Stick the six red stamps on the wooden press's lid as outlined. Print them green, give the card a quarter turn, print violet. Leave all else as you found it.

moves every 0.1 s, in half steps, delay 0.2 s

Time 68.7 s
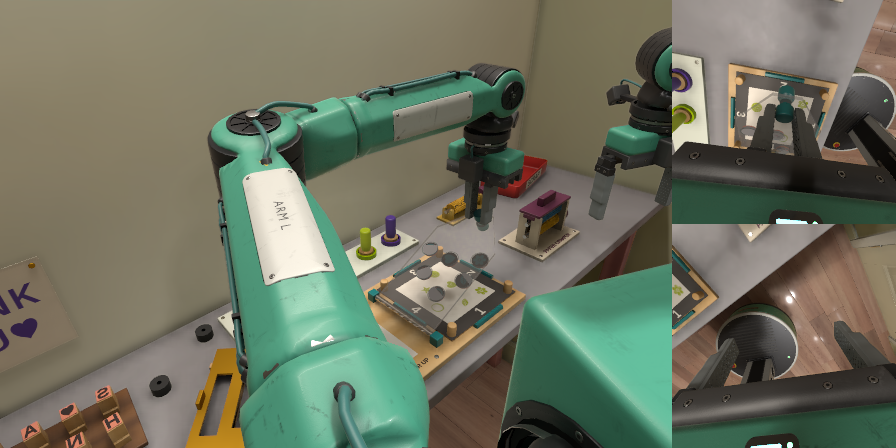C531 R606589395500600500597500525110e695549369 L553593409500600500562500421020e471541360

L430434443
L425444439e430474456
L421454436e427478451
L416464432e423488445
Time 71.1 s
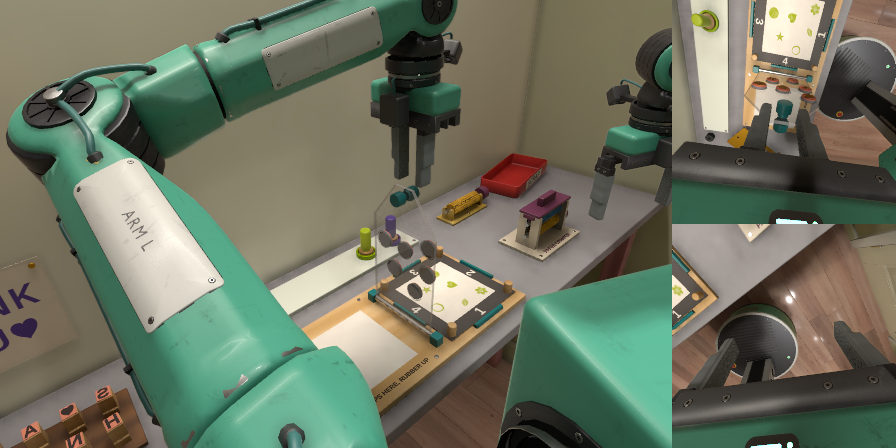C531 R606589395500600500597500525110e695549369 L523565385500600499561500421029e443530341

hold
L503520500501500498500e499506502
L506536499
L503530500
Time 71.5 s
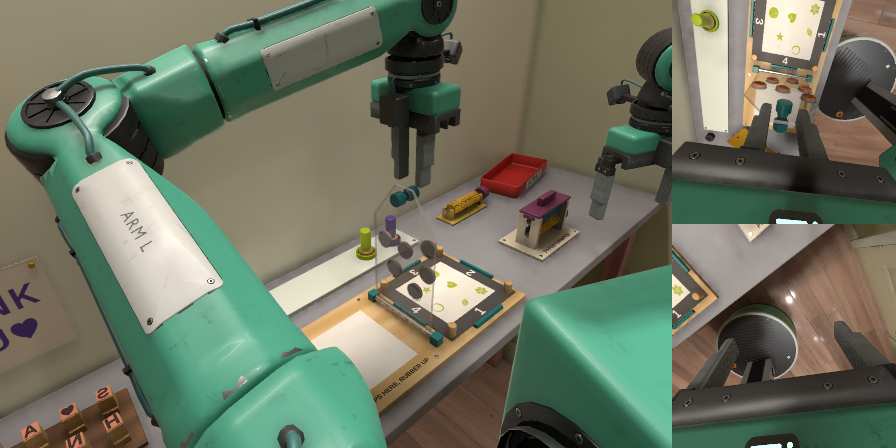C531 R607589395500600500597500525110e695549369 L523565385500600500561500421029e443530341

L500514500
hold
hold
L500498497500500500490
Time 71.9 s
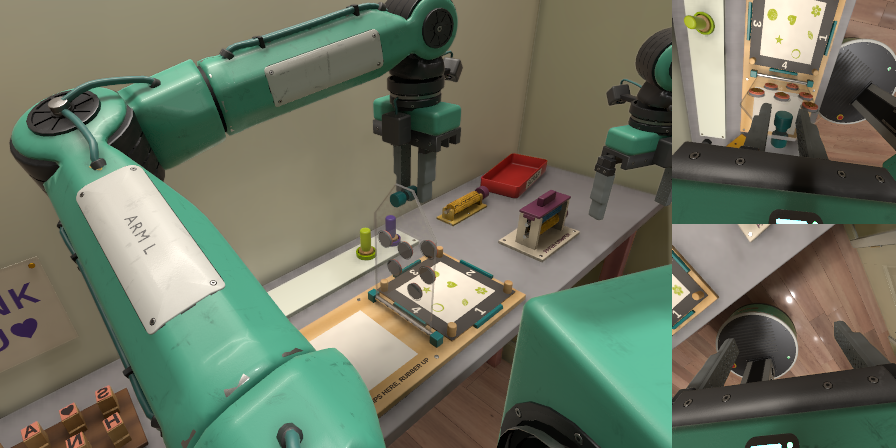C531 R607589395500600500597500525110e695549369 L524571386500600500561500421029e443533341

hold
hold
L500498497500500500497
hold
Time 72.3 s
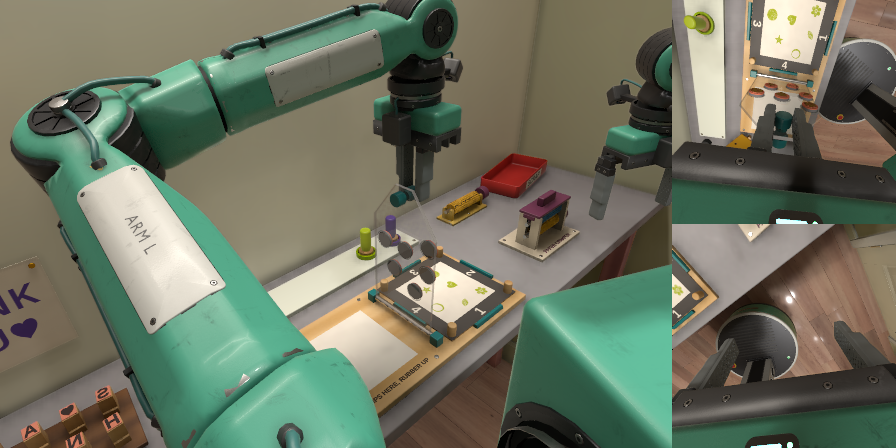C531 R606589395500600500597500525110e695549369 L524571386500600500561500421019e443533341

hold
L495498494501500498496
L479498481501500498509
L457500464
L433508446
L419516435e429518432
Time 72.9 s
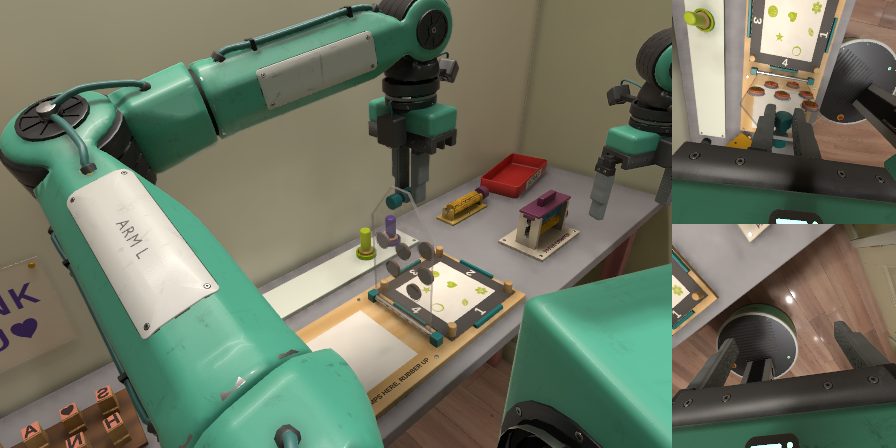C531 R607590395500600500597500525110e695549369 L519571383501600501561500421020e438534338

L414528431499500502500
L416538432499500502508
L422550434
L428558439
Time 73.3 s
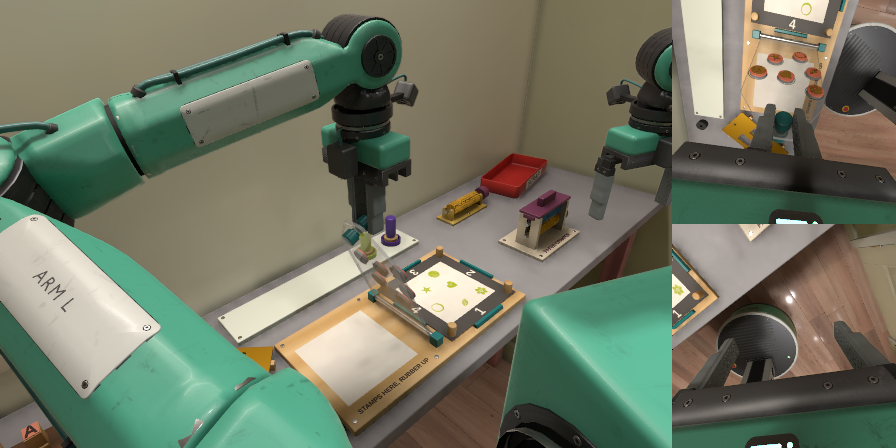C531 R606589395500600500597500525110e695549369 L502577369501600501561500421020e423539321

L433568443
L438576446e457544421
L446584453e467540429
L454588459
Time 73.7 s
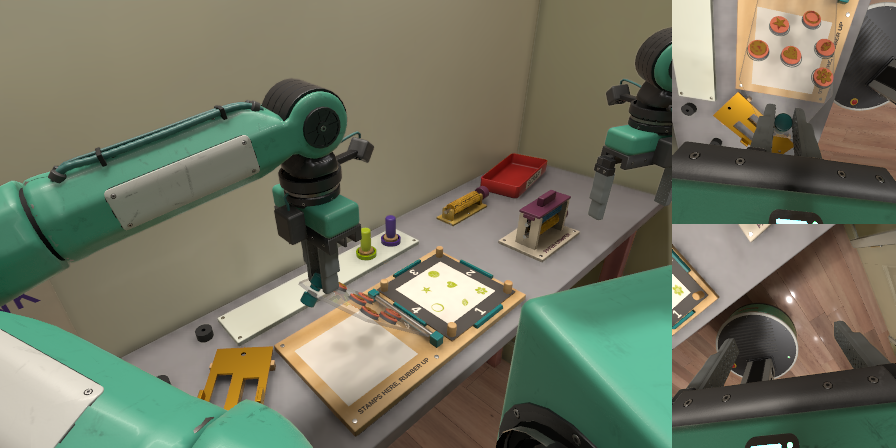C531 R606589395500600500597500525110e695549369 L487592358501600501561501421020e411550303

L463594466
L469598471
L480584480
L489564484
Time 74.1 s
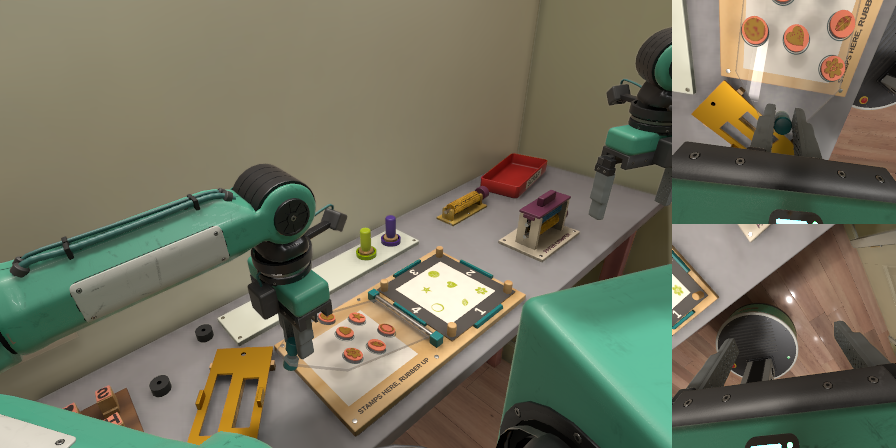C531 R606589395500600500597500525110e695549369 L480613352501600502561501421020e407559291

L493542487
L496522489496498502510
L496508489
hold
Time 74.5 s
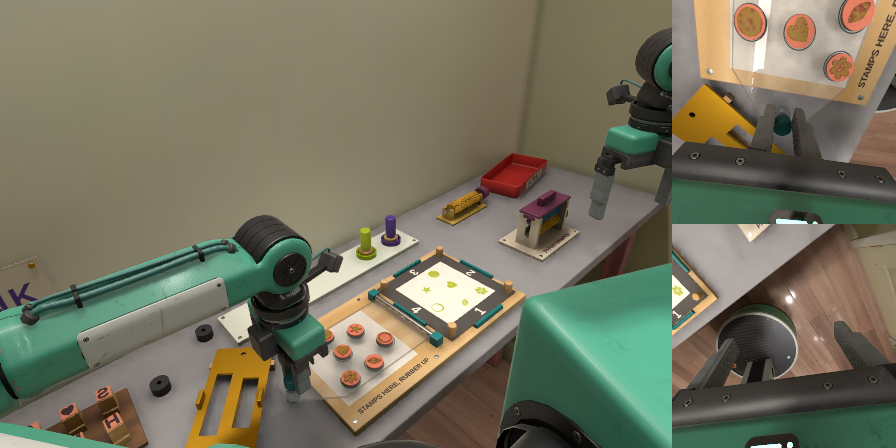C531 R606590395500600500597500525110e695549369 L478623350501600501561500421030e406563289

hold
L500496503
L502482501
L503468502500498500497
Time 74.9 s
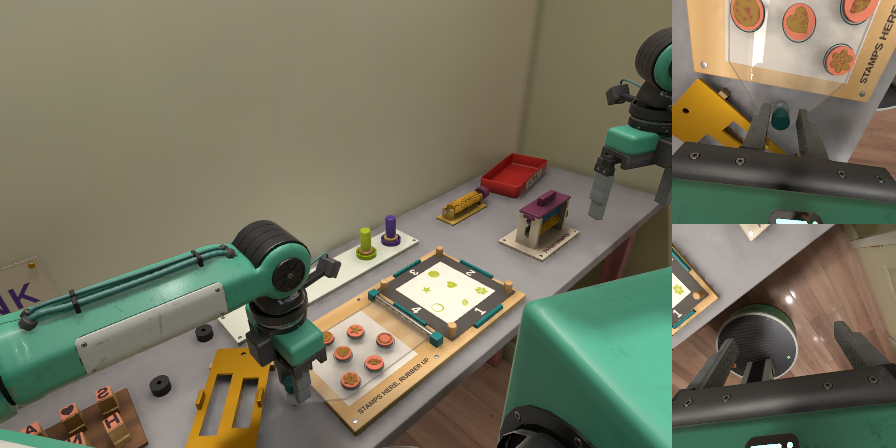C531 R606589395500600500597500525110e695549369 L478623350500600500562500421030e406563289

L510462513500488500500e506482522
L521464529500478500500e511478541
L538476552500472500500
L552488573500470500500
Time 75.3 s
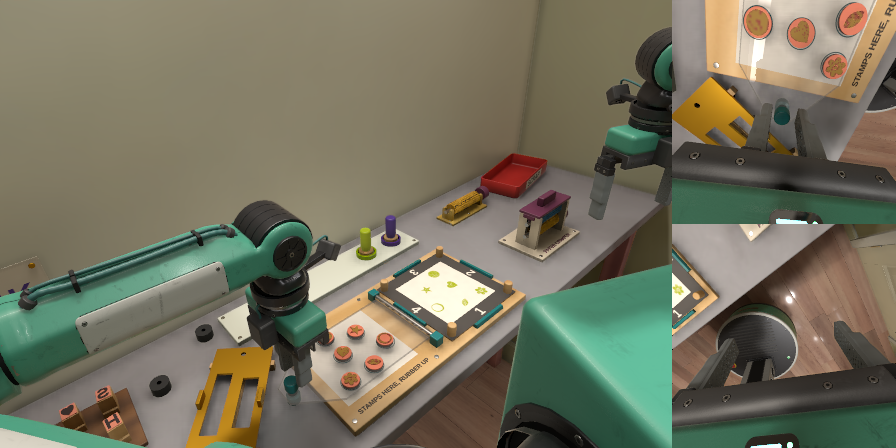C531 R606589395500600500597500525110e695549369 L479617352501600500566500425027e407561291

L560494585500470500500
L559498584502470501500
L559498584502470501500
L559498584501470498500
